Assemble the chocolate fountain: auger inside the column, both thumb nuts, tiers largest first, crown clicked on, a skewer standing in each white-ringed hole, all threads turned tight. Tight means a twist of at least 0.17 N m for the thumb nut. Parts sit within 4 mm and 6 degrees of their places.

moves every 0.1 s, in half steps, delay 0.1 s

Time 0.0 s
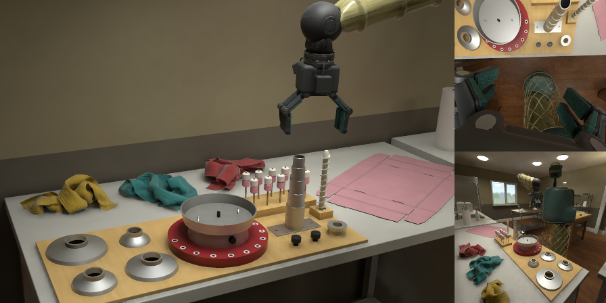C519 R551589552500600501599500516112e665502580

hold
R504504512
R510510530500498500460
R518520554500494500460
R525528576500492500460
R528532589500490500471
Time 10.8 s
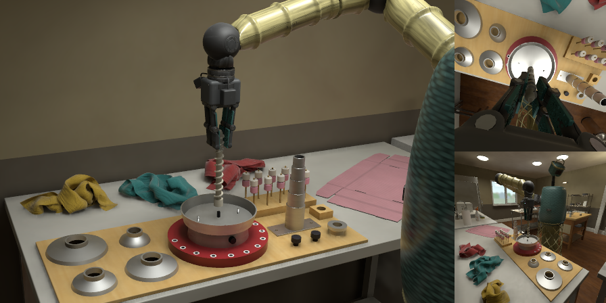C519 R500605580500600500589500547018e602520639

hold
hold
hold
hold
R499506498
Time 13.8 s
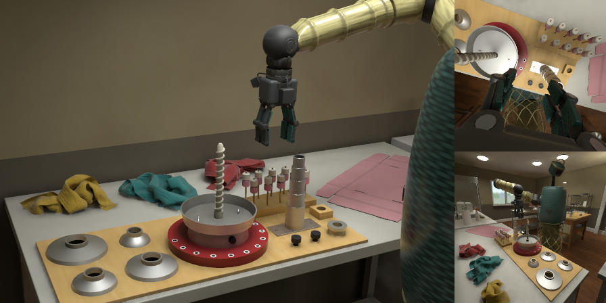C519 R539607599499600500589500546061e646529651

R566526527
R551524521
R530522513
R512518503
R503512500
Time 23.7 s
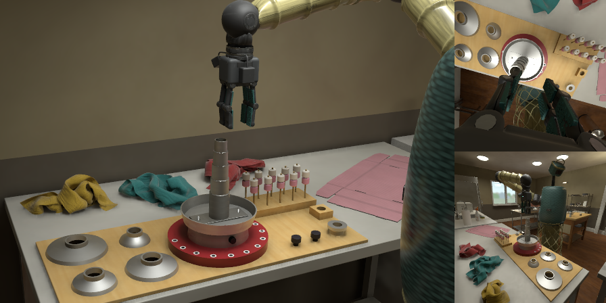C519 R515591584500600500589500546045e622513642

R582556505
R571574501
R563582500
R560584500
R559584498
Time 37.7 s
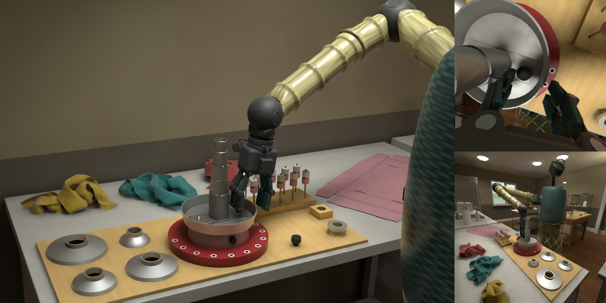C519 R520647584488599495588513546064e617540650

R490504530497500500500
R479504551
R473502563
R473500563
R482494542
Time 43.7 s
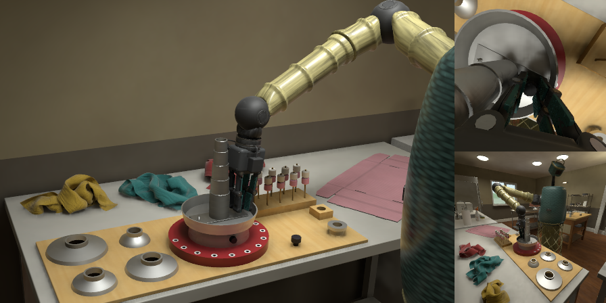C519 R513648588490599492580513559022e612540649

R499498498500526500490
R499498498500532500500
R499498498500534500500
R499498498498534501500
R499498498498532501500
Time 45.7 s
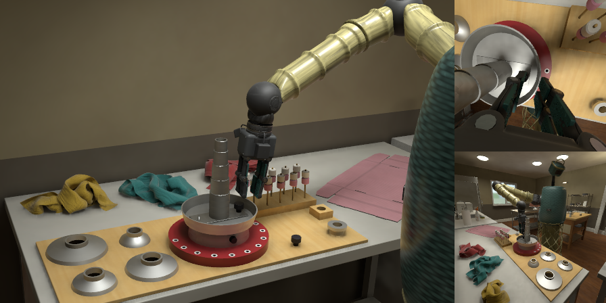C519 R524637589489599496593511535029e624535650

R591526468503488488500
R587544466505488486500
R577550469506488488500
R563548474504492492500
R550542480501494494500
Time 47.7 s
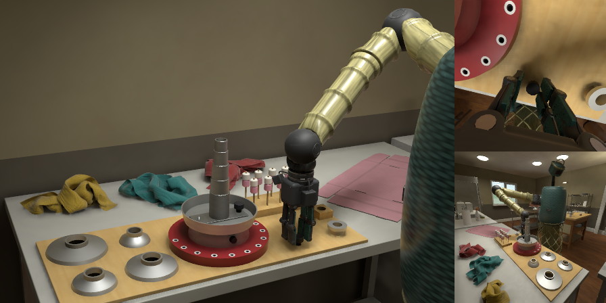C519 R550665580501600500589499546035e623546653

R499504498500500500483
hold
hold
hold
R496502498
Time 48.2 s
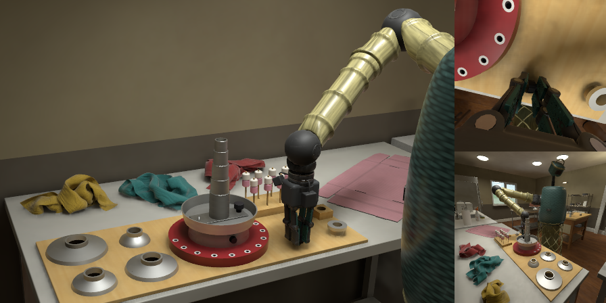C519 R550665580501600501589499546019e622546653

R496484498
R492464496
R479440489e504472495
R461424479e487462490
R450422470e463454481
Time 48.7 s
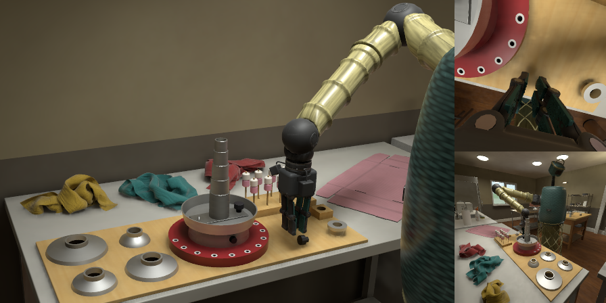C519 R545653578500600500589500546018e622540651

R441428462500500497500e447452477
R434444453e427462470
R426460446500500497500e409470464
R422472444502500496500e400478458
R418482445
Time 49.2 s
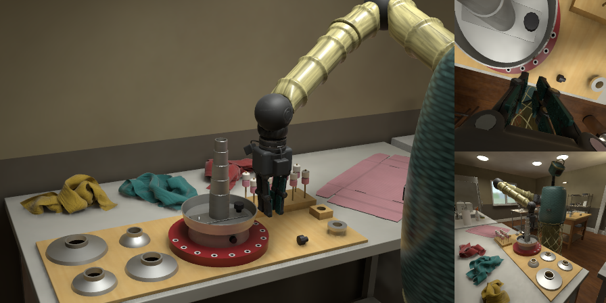C519 R527639565503600501589496545018e600530642

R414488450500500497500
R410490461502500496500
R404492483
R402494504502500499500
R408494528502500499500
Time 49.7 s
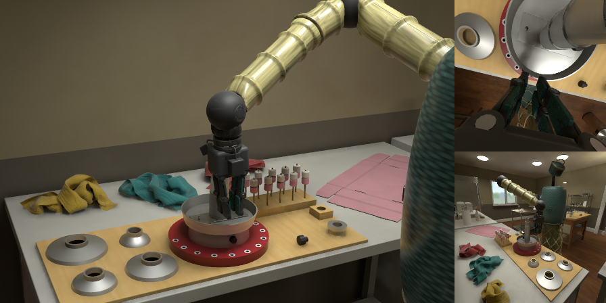C519 R502636557507600503589492545018e578529630

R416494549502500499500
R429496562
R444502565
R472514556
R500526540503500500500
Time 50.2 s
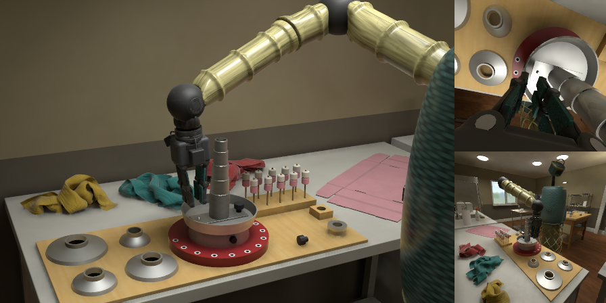C519 R484637571508600503589491545018e574534629

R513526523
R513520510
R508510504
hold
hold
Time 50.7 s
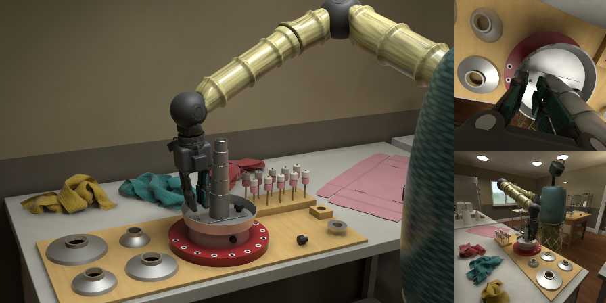C519 R486641575508600504589491545018e575536631

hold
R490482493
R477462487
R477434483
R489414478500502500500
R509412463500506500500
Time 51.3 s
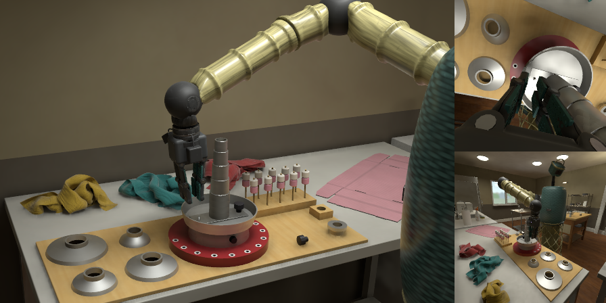C519 R483630572508600504589491545018e575529628

R529430445500510500530
R544466429501518502500
R555502420501526502500
R561522431501532502500
R560526450501536502500
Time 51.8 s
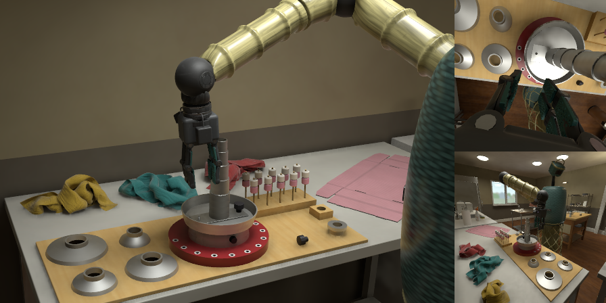C519 R494620555507600504595492529048e576520624

R557524469501538502500
R552520483501538502500
R546516495503536500500
R545516503503536500500
R543518510503536500500
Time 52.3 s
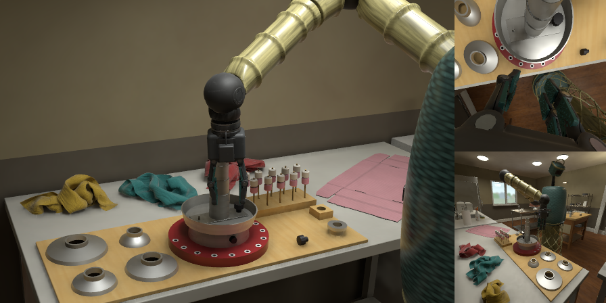C519 R508626549506600504600494494048e580515625

R541516517503536500500
R541516524503536500500
R541516527504536499500
R540516530504536499500
R539518535504538499500
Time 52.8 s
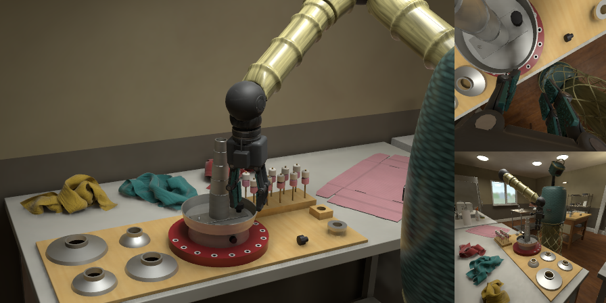C519 R520631556507600505592496460048e588513628

R541518537504538499500e536502521
R540520540504536499500
R542520541504536499500
R544522542504536499500
R547524542504536499500
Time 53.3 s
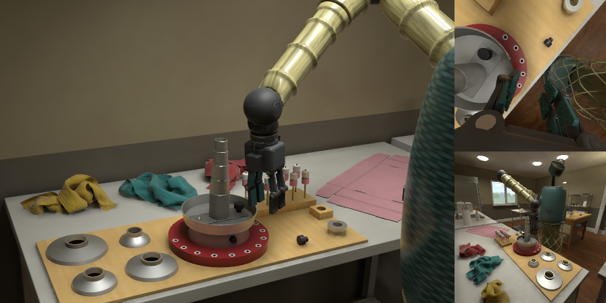C519 R531637567509599506571498430048e599514634

R550528542503536498500
R553540540505534496500
R553552533505532496500
R544556522503524498500
R533552513502516499500
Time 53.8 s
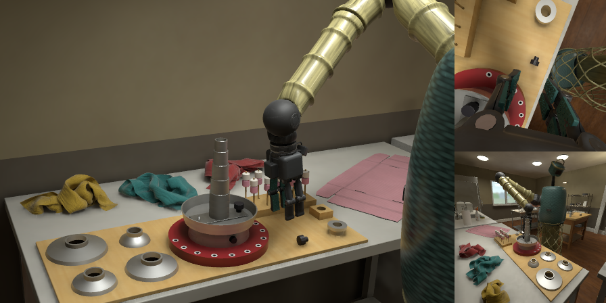C519 R545648578513599505545499411048e607518639

R522540506502508499500
R513528500502504499500
R504514499
hold
hold
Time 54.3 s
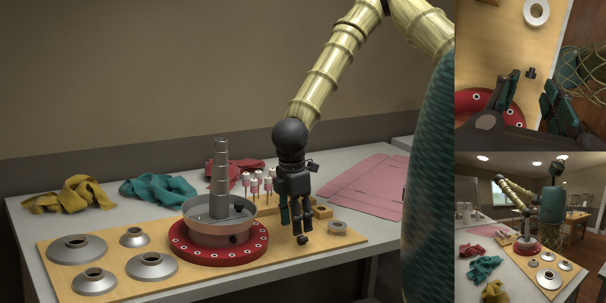C519 R549656579514599506540500408048e606521641

R499516498498498501489
R499534498498496501500
R500542500
R500538500
R500530500
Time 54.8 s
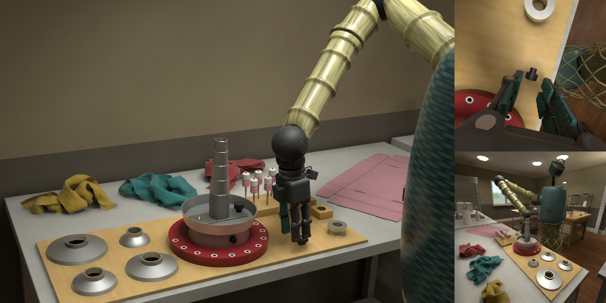C519 R549663579513599505541499409037e601526641

R502520499
R502510499
R500502500
hold
R499498498500500500481
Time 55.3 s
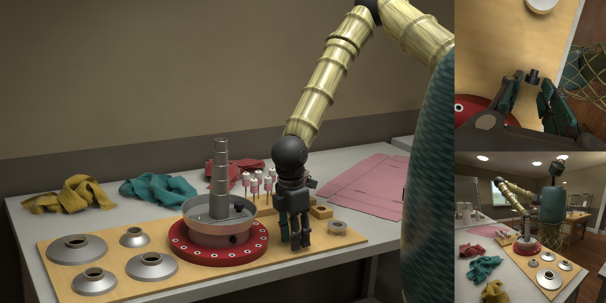C519 R549667579513599505541499409037e600528641

hold
hold
hold
R502498499
R500482500500498503492e519496505
R500468500498496507500
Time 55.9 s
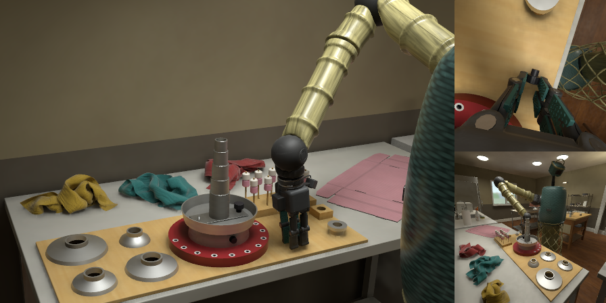C519 R549667579513599505542499409023e602528642

R500470500494494515500
R500482500488490524500
R500490500485486527500
R499494498485486529500
R499494498483486531500
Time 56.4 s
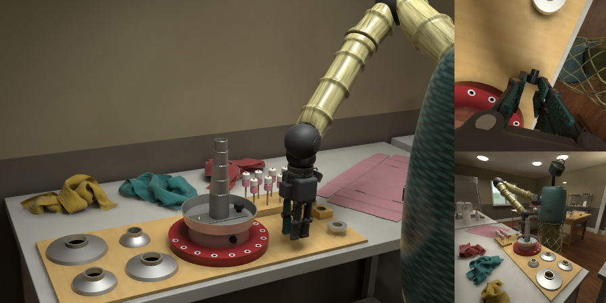C519 R549661579494600496550499414023e622530648

R499496498482486529500
R499496498482488526500
R499498498482488526500
R499496498481486527500
R499496498478486527500
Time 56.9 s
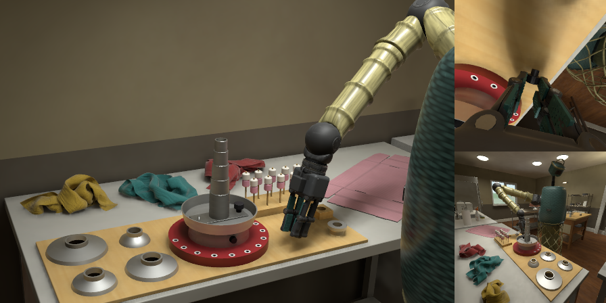C519 R548660579471593477561500421023e646540654

R502496499478486524500e575538506
R499496498478486524500
R499496498478486524500
R499498498478486524500e574576501
R502498499477488523500
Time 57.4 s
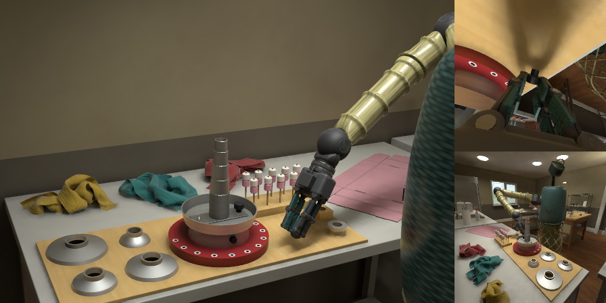C519 R548659579456577454572499430023e665554655

R503498500477488523500
R501498502477486523500e555574493
R500498497476486521500
R500498497476488518500e525552493
R502500499476488518500
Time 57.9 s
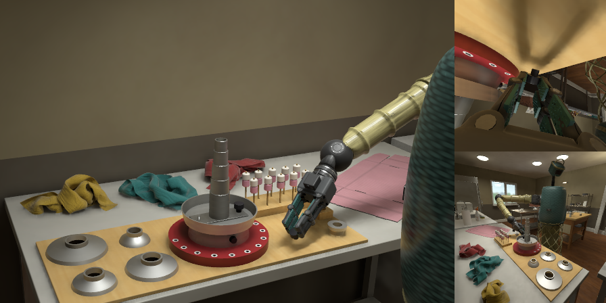C519 R548658579450555433580499440023e678573654

R502500499476488518500
R500502497475488517500
R500502497478488514500e496542498
R500502497486492511500e501544494
R500504497489494508500e508542494
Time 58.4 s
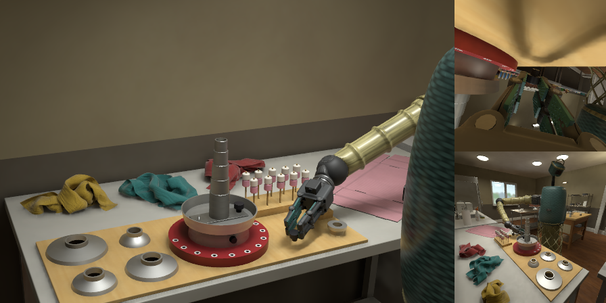C519 R548659579452531418586499449023e679585653

R502506499489496506500e507542492
R502512499492498503500
R502518499e502522496
R499512498e500516497
hold
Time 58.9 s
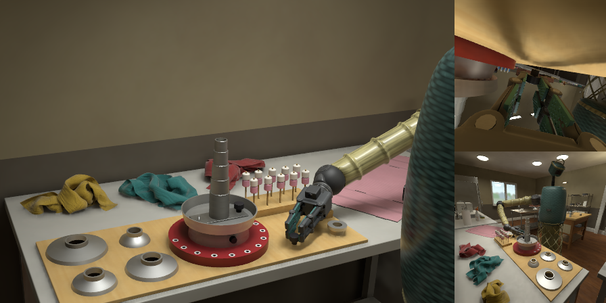C519 R549662579453524415587499451023e680592652

hold
hold
R499504498
R502508499
R502510499
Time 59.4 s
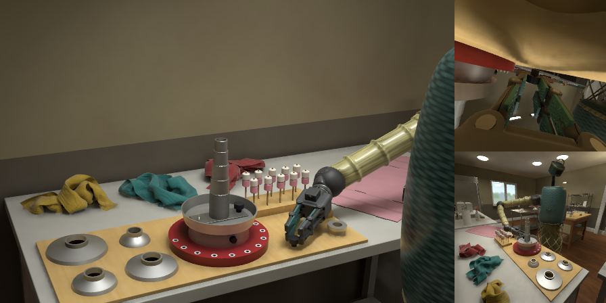C519 R549663579453524415587500451023e680593652

R499508498
hold
R499504498500500500514
hold
hold
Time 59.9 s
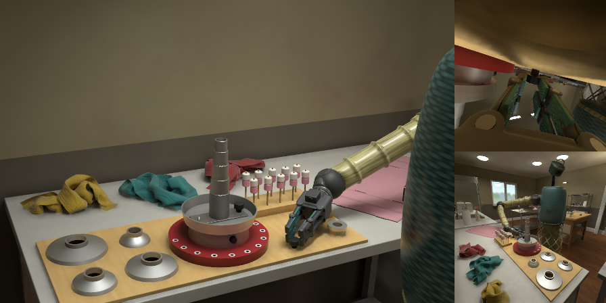C519 R549664579453524415587500451035e680593652

hold
R500494497
R499478498502498499500
R499462498504496499507
R498464497512490496500
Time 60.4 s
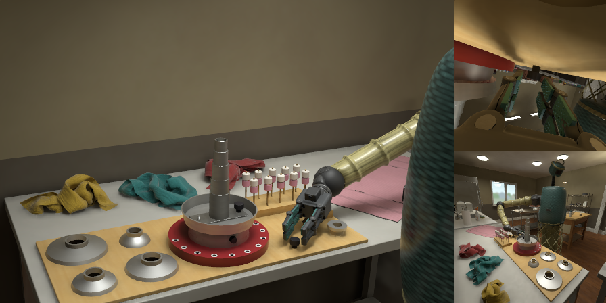C519 R549660579454525415588500453045e680591652

R499476496520484490500
R499486496526480488500
R499492498527478487500
R499492498527476489500
R499492498528476491500
